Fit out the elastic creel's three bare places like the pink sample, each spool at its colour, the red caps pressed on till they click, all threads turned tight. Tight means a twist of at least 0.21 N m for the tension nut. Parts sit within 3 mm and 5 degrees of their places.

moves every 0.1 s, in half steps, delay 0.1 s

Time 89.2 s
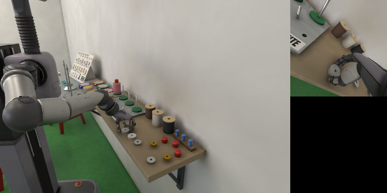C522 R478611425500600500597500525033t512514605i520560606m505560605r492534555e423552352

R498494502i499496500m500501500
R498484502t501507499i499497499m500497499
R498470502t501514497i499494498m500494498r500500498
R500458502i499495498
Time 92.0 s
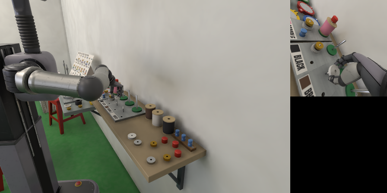C522 R459597490500600500561500579029t512516605i521558606m505559605r492536547e453550396

hold
hold
R496500502498500492500
R496500502495500486500
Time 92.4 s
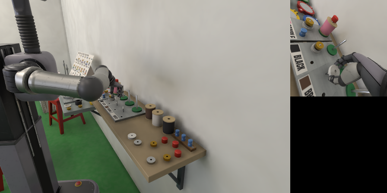C522 R459598490500600500561500579030t512516605i520558606m505559605r492536547e453550396

R496502502
R498504502
R498508500
R498514500
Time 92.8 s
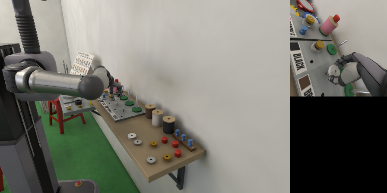C522 R459598490506600498561498579030t512516605i520558606m505559605r492536547e453550398

R498524500e498520504
R498534502
R498542502
R498544500
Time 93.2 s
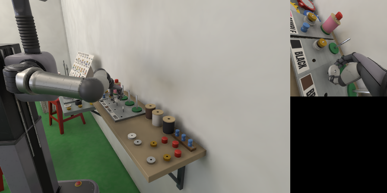C522 R458603490506600498561498579030t512516605i520558606m505559605r492536547e453553398

R500536500
R500524500i499494498
hold
hold
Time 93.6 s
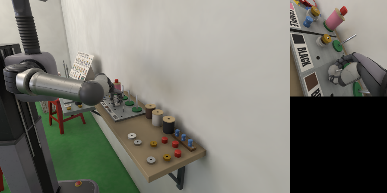C522 R459608490506600498561498579030t512516605i520558605m505559605r492536547e453555398

hold
Rt500507499i499497499m500497499
R498500502t501500500i500500501m500499500
Rt500498500i500501500m500502500
R498494500t500497500i500502500m500503500
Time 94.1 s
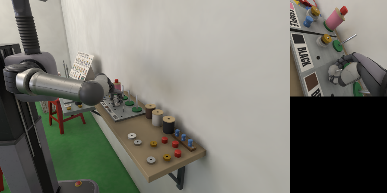C522 R459608490506600498561498579032t512515605i520559606m505560605r492536547e453555398

R498478498500502498500t500496500i500504500m500504500
R502458492500506498500t500494500i500509500m500507500r500499502
R512436465500516500500t500497500r500498505e496472472
R526426432500526502500r500498506
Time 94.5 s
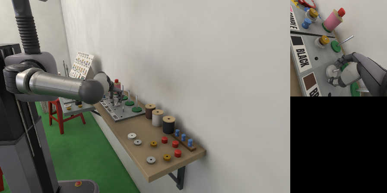C522 R459603489506600498564498577044t512510605i520566606m505566605r492535549e453552397

R541438393502538502500r500499505
R552464365502548502500r500499504e461480388
R557488348502556502500e449492383
R558504342502562502500r500500502e439504388
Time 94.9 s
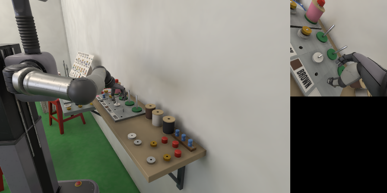C522 R466595473505600498578498563045t512510605i520568606m505568605r492534554e450549385

R558510342502566502500e433502394
R558512342502568502500e430504406
R558514342502568502500e429504416
R558514342502568502500
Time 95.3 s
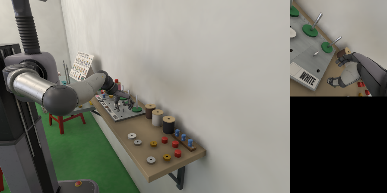C522 R477597444502600499596498526045t512510605i520568606m505568605r492534556e437549364

R558512340500564502500
R558514342500562502500
R558516344500556502500
R555520352502548500500
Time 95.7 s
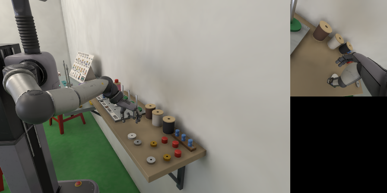C522 R487600418500600499600500491045t512510605i520568606m505568605r492534556e427548354

R543532383500536500500
R529542420500524500500e477518487
R513538459500514500500e490516495
R507524484
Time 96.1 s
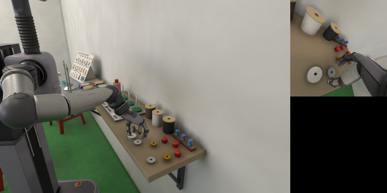C522 R493605402500600500597500475045t512510605i520568606m505568605r492534556e422550351

hold
hold
hold
R498514502t501504500i499496500m500496500
R500528502t501505500i499495500m500495500
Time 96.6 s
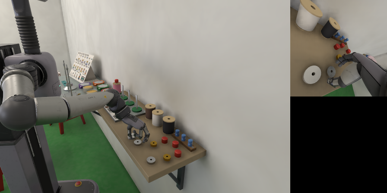C522 R493607401500600500596500474045t512510605i520568606m505568605r492534556e422550351

R500530500i500495500
R500520500t500505500i500494500m500495500
Rt500504500i500494500m500495500
R498504502t500504500i500494500m500495500
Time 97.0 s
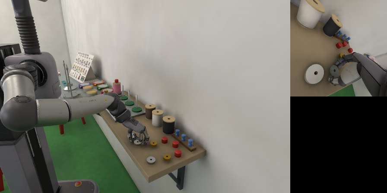C522 R494611401500600500596500474035t513515605i520563606m505563605r492534556e422551351

Rt500505500i500494500m500495500
Rt500505500i500494500m500495500
Rt500506500i500493500m500495500
R500502502t500501499i500492499m500495500
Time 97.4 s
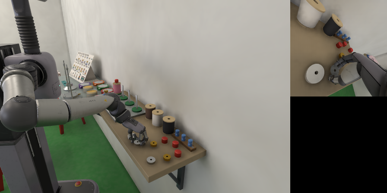C522 R494611401500600500596500474027t513517605i520557606m505556605r492534556e422551351

R498496502t500505499i500496499m500499499
R498488502t501512497i499494498m500497498r500500498
R498470502t501519496i498493498m500495498
R498458502t502519495i498492497m500494497r500500497
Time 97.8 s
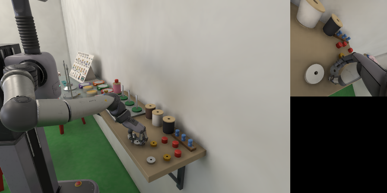C522 R494610401500600500596500474024t512518605i520555606m505555605r492534555e422551351

R498464502i499490497m500493498
R498476502t502517496m500493497r500500498
Rr500500498
Rr500500498
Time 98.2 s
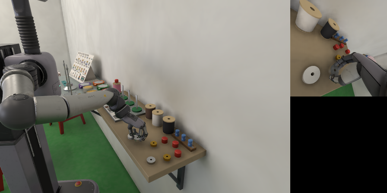C522 R493605401500600500596500474023t513520604i521556606m505555605r492534552e421549350

hold
Rr500500498
R497484510498498500500
R492460525498496500500
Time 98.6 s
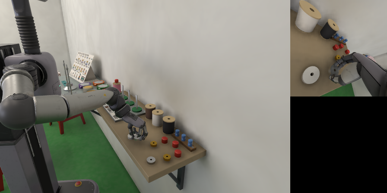C522 R493605401500600500597500474023t512520605i521556606m505555605r492534550e421549350

R480444557500490500500r500501498
R464448598500486500500e536496524
R450460633500480500500
R441474654500476500500
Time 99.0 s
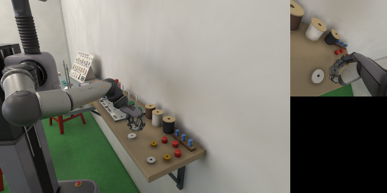C522 R489597414500600500598500480023t512520605i521556606m505555605r492535548e426548354

R438482662500472500500r500501499
R436486664500470500500e583502583
R436486666500468500500e584502595
R436486666500468500500e581506607
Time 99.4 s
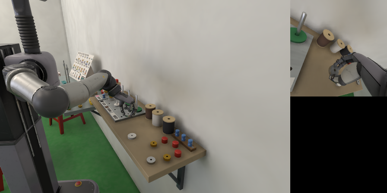C522 R480595437500600499600500494023t513520605i521556606m505555605r492536547e436548362

R436484666500468500500
R436486664500468500500
R436488664500472500500e559498639
R436488664500474500500e545502651
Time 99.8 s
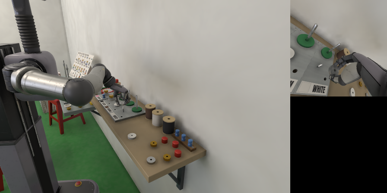C522 R468592466500600499599500514023t513520605i521556606m505555605r492536547e451548387

R441500650502478500500
R451518621502482500500t503517496i497489497
R465536582502488500500
R481534543
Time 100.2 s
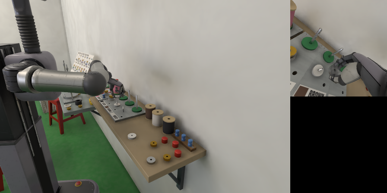C522 R460594487500600499597500524023t513519605i520556606m505555605r492536547e454549407

R493524516
R498514504
hold
hold
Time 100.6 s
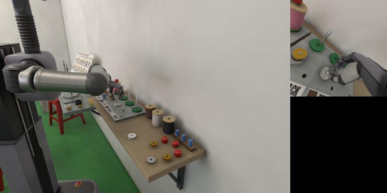C522 R459597489500600500597500525023t514519605i520556606m505554605r492536547e454550409

hold
R498500500
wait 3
Rt500517495m500494498
hold
R500500498
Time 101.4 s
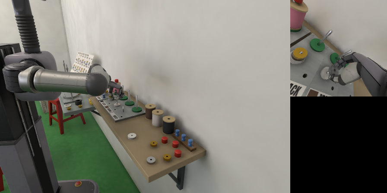C522 R459598489500600500597500525023t514519605i520556606m505554605r492536547e454551409

hold
hold
R498498500
hold
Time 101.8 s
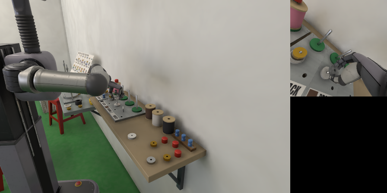C522 R459598489500600500597500525023t513520604i520556606m505555605r492536547e454551409

hold
R498498502504500500500
R498498500506500500500
R498500500506500500500
R498502500
R498506500
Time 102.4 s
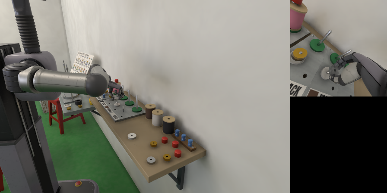C522 R459598489500600503597499525023t513520604i520556606m505555605r492536547e454551408

R498514502
R498530500e498522500
R498546500
R500542500
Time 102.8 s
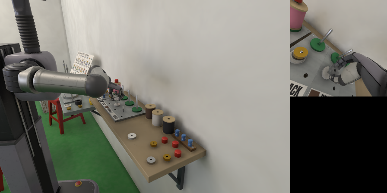C522 R459601489500600503597499525023t513520604i520556606m505555605r492536547e454554408

R500528500
hold
hold
hold
